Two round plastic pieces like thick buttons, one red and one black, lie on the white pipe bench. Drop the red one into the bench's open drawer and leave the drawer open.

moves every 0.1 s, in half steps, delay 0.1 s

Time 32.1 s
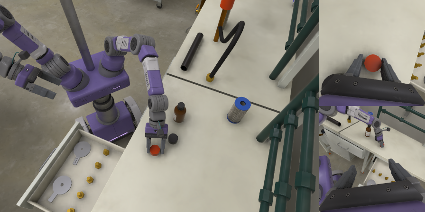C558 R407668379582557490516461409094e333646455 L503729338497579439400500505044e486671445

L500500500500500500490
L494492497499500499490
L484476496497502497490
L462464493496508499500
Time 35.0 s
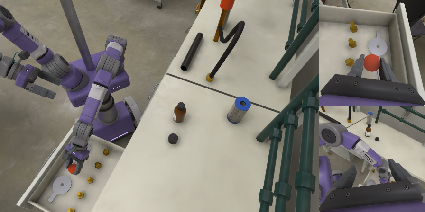C558 R407668379582557490516461409094e333646455 L407751323467578447415500553044e447683422

L499544499
L499558499
L500554500
L501544501
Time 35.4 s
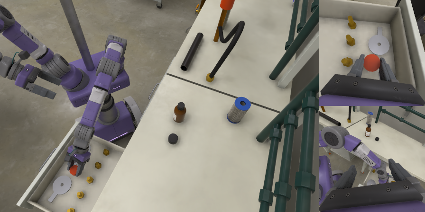C558 R407669379582557490516461409094e333646455 L406761323467579448415500553044e447688420

L501530501
L500516500
hold
hold
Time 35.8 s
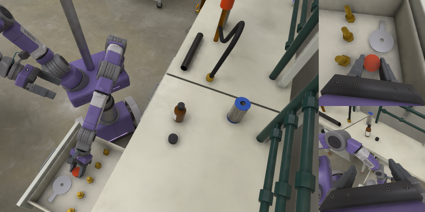C558 R407668379582557490516461409094e333646455 L406766323467578447415500553044e447690419

L500504500501500499521
hold
hold
hold
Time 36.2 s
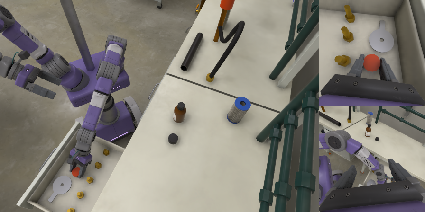C558 R407668379582557490516461409094e333646455 L406766323468579448415500553065e447690419

hold
hold
L500488500
L501466501
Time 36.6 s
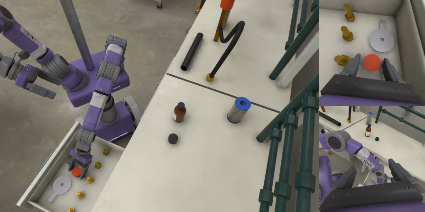C558 R407668379582557490516461409094e333646455 L406766323468579448415500553065e447690419

L501440504
L506418509
L508404514
L511398520
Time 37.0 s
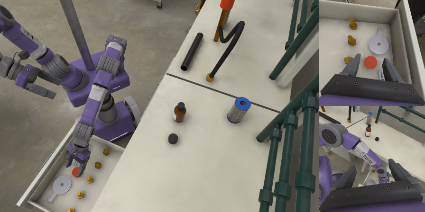C558 R407668379582557490516461409094e333646455 L408749324468579447415500553065e448680423

L514402523
L517408526
L514422526
L511442520
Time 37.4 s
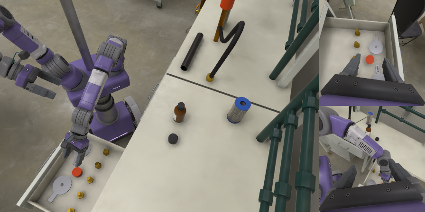C558 R407668379582557490516461409094e333646455 L411728330468579447415500553065e450669431

L506466511
L503488503
hold
hold
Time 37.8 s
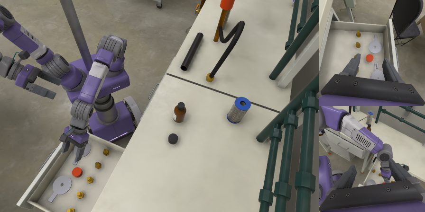C558 R407668379582557490516461409094e333646455 L412725331468579448415500553065e450666433

L500500500
hold
hold
hold
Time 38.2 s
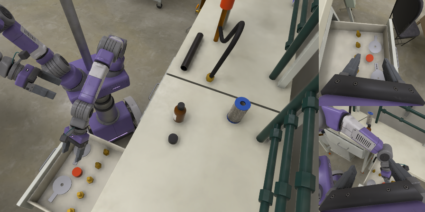C558 R407668379582557490516461409094e333646455 L412725331468579448415500553065e450666433

hold
hold
hold
hold
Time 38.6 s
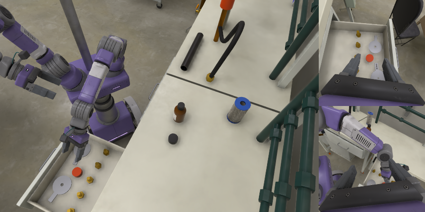C558 R407668379582557490516461409094e333646455 L412725331468579448415500553065e450666433

done
